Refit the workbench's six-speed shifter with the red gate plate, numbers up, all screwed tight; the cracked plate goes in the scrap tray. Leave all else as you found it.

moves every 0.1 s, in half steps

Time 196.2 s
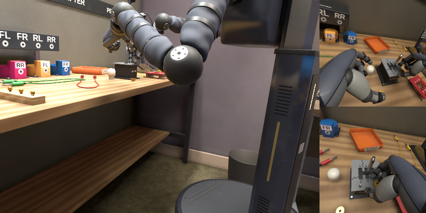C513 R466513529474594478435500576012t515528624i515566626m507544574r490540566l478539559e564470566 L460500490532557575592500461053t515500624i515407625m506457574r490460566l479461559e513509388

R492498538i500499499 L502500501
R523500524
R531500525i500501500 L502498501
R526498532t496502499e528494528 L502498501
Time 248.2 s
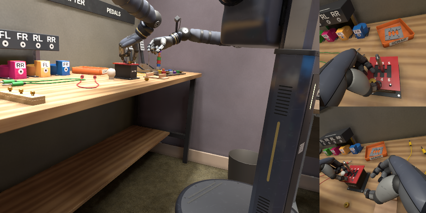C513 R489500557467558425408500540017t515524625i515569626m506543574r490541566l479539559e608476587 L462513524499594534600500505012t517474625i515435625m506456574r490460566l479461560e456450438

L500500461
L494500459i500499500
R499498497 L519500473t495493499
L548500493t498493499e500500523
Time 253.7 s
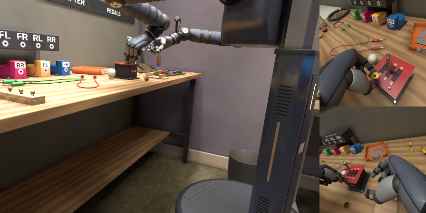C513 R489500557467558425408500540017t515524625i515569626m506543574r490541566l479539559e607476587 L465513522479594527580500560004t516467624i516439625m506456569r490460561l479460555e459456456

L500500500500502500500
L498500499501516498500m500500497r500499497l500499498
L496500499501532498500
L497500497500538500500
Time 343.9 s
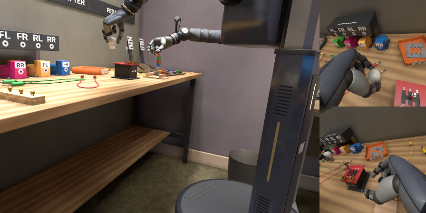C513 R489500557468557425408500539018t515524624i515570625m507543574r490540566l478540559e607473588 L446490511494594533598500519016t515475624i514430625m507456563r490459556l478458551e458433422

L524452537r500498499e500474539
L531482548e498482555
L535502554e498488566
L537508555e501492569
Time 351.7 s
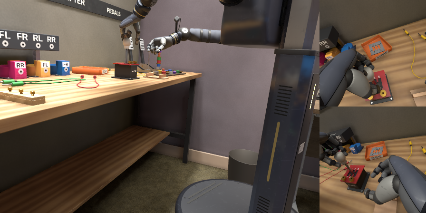C513 R489500557468557425408500539018t515524624i515570625m507543574r490540566l478540559e607473588 L464491534508594533597500476023t515480625i515426626m507457574r490460566l479461560e457431437

L438500521e500500500
L454500497i501500500
L497498469i500499500
L508500456
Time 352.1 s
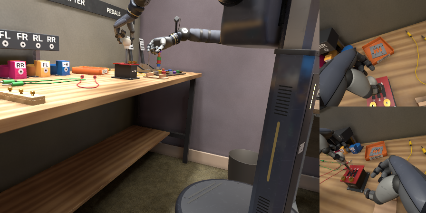C513 R489500557468557425408500539018t515524624i515570625m507543574r490540566l478540559e607473588 L456492535509594533597499475023t517480625i515428625m507457574r490460566l479461560e457431434

L494500455
L474500462t497497499
R496502499 L465500474t497496499
R498502499 L495500485t498495499
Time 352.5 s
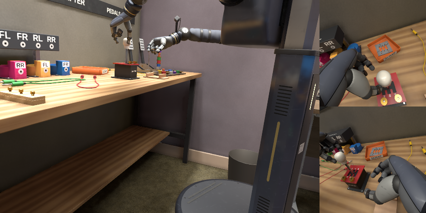C513 R489500557468557425408500539018t515524624i515570625m507543574r490540566l478540559e607473588 L453492526509594533597500475023t514481624i515428625m507457574r490460566l479461560e457433425

L530498494e501492503
R504500501 L532498500t501500500
hold
hold
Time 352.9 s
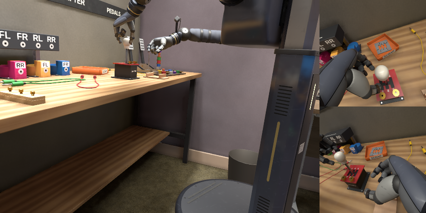C513 R489500557468557425408500539018t515524624i515570625m507543574r490540566l478540559e607473588 L458491525509594533597500476021t515479624i515428625m507457574r490460566l479461560e457432426

hold
hold
L521500491
L536500484
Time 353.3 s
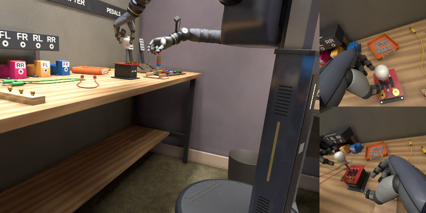C513 R489500557468557425408500539018t515524624i515570625m507543574r490540566l478540559e607473588 L459492525509594533597500475022t515479624i515427625m507457574r490460566l479461560e457432426

R500498500 L516500502
L491502529
L492502544
L507502548
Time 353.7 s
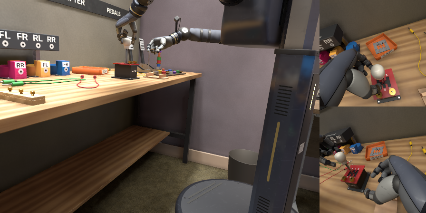C513 R489500557468558425408500539018t515524624i515570625m507543574r490540566l478540559e607473588 L460492528509594533597500476023t515479624i514425625m507457574r490460566l479461560e457432430

L528502539e501492548
L532502527i501503500e503490542
L488500525i501504500e501496520
L440502522e500504504
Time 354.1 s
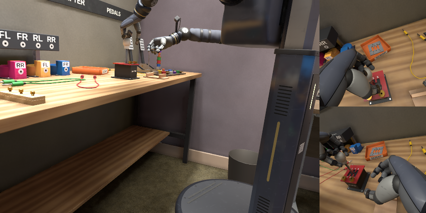C513 R489500557468557425408500539018t515524624i515570625m507543574r490540566l478540559e607473588 L462492536508594533597500475022t515479624i515427625m507457574r490460566l479461560e457431438

L456502498i500501500
L497500469i499499500
L506498455
R501498496 L495500453t497500500i500499500
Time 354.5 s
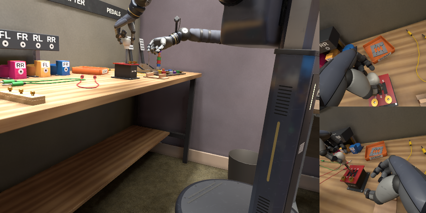C513 R489500557468557425408500539018t515524624i515570625m507543574r490540566l478540559e607473588 L457492533509594533597499475023t517480624i515428625m507457574r490460566l479461560e457432432

L474502462t497498500
L468502471t497497500
L514498473t498495500
L564496479e501490496
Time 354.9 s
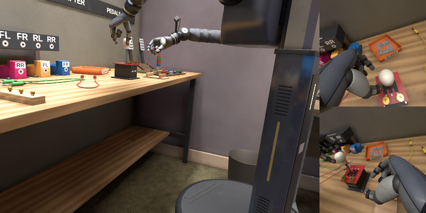C513 R489500557468557425408500539018t515524624i515570625m507543574r490540566l478540559e607473588 L455492524509594533597499475023t514480625i515427625m507457574r490460566l479461560e457434424

R504498501 L545496505t501499500
L503498531t501501500
L494502545
L508504546
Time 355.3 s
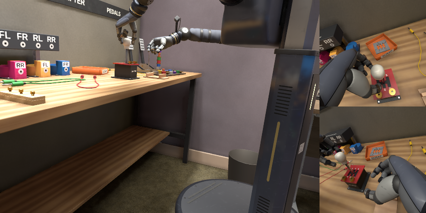C513 R489500557468557425408500539018t515524624i515570625m507543574r490540566l478540559e607473588 L460492528508594533597500476023t515479625i515425625m507457574r490460566l479461560e457432430

L528502539i500503500
L532500529i500504500
L486500525e501498520
L438500521e500498500
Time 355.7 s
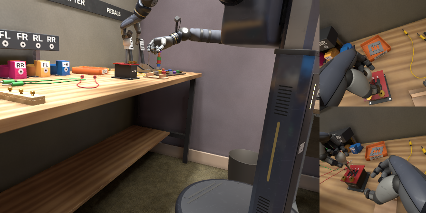C513 R490500557468557425408500539018t515524624i515570625m507543574r490540566l478540559e607473588 L462492536508594533597500475022t515479625i515427626m507457574r490460566l479461560e457431438

R497502501 L454500497i500501500
R498502499 L497500469i500499500
L508500456
L494500455
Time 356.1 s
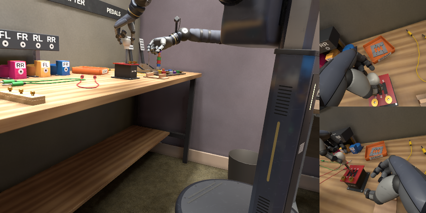C513 R489500557468557425408500539018t515524624i515570625m507543574r490540566l478540559e607473588 L457492533509594533597499475024t517481625i515427626m507457574r490460566l479461560e457432432

L474500462t497497499
L466502472t497496499
L495500485t498494499
L531498497500498500500
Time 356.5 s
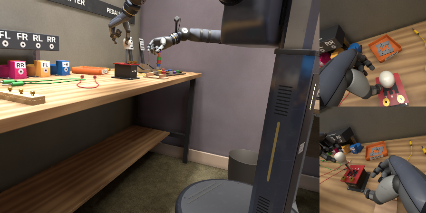C513 R489500557468557425408500539018t515524624i515570625m507543574r490540566l478540559e607473588 L453492525509594533597500476023t514480624i515427626m507457574r490460566l479461560e457434425

L538494519499484502500t501500500e499484547
L524492533499470502500e501478575
R501500503 L512496526500464500500e503484570
L503500510500462500500
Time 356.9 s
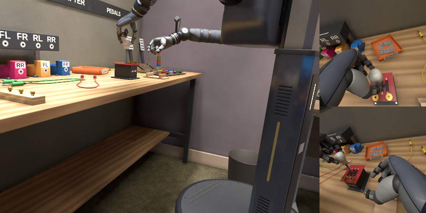C513 R489500557468557425408500539018t515524624i515570625m507543574r490540566l478540559e607473588 L459491530502594534600500494022t515479624i515427626m507457574r490460566l479461560e457430437

L503500499500462500500
L503498499500464500500
L502500501500478500500
hold
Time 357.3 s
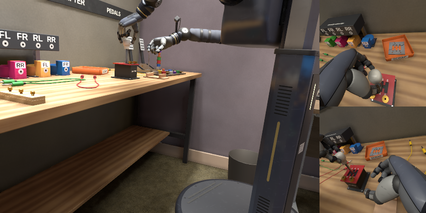C513 R489500557468557425408500539018t515524624i515570625m507543574r490540566l478540559e607473588 L459491530494594534598500518022t515479624i515427626m507457574r490460566l479461560e458430446

hold
hold
hold
hold
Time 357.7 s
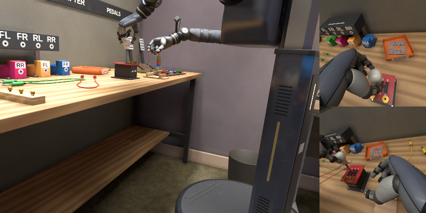C513 R489500557468557425408500539018t515524624i515570625m507543574r490540566l478540559e607473588 L459491530494594533598500519022t515479624i515427626m507457574r490460566l479461560e458430446

Lt500496500i500506500
hold
Lt500496500i500506500
Lt501495499i501507498
Lt502480495i503521494m500500498r500500498l500500498
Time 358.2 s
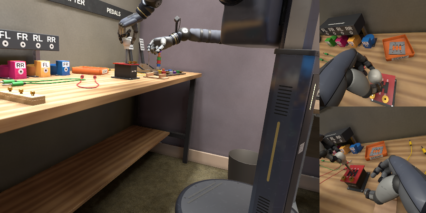C513 R489500557468557425408500539018t515524624i515570625m507543574r490540566l478540559e607473588 L459491530494594533598500519018t515477624i515430626m507457574r490460566l479461560e458430446

Lt503467489i505533487m500500497r500500497
Lt504463485i506536484m500500497l500500497
Lt504463485i505536484m500500497r500500497
L499498502500508500500i503536483m500500497r500500497l501500498
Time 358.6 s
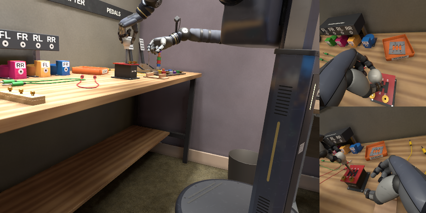C513 R489500557468557425408500539018t515524624i515570625m507543574r490540566l478540559e607473588 L459491530494594533598500519015t514475624i517432625m507457571r490460563l479460557e458430446

L498498499500524500500m500500497l501499498
L498498499500536500500m500500497r500500497l501499498
L498498499500540500500e496500454
L498498499500540500500m500500497r500500497l500500498
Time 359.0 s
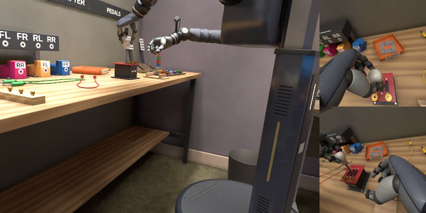C513 R489500557468557425408500539018t515524624i515570625m507543574r490540566l478540559e607473588 L459491530502594534600500495015t516475624i516432625m507457567r490460560l479460554e457431438

L498498499502538501500
L500498500502530501500m500500497r500499497l500500498
L500498500
L502498501500504500500
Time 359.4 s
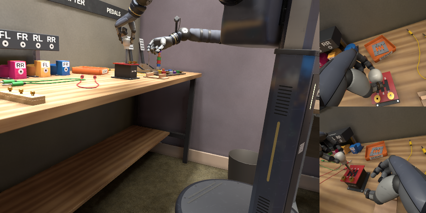C513 R489500557468557425408500539018t515524624i515570625m507543574r490540566l478540559e607473588 L458491530508594533597500475016t518475624i516432625m507457564r491459557l479460552e457432431

Li506536484m500499499r499499499l500499499
hold
L500498500501510498500
L500498500501526498500t501463485m500499500r500498499
